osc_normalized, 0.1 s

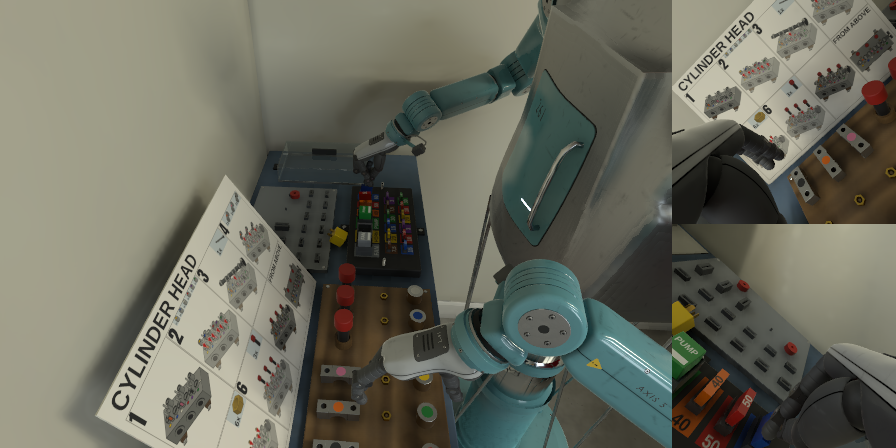R 368 -321 58, 5 0 -100, 100 -5 5, 0, tips 8 48 121, 19 36 119, 6 44 68. L 305 275 148, -3 0 -100, -100 0 3, 96, tips 15 12 123, 21 -106 124, 4 -106 125. Base. Camera 374 547 647, 6 -76 -64, -100 -8 0

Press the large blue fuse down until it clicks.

[0.005, -0.002, -0.014, 0.000, 0.000, 0.000, 1.00, -0.001, 0.063, -0.014, 0.006, -0.062, -0.018, 0.002, -0.002, 0.006, 0.000, 0.000, 0.000, 0.000, 0.000, 0.000, -1.00, 0.000, 0.000, 0.000, 0.000, 0.000, 0.000, 0.000, 0.000, 0.000, 0.000, 0.000, 0.000]
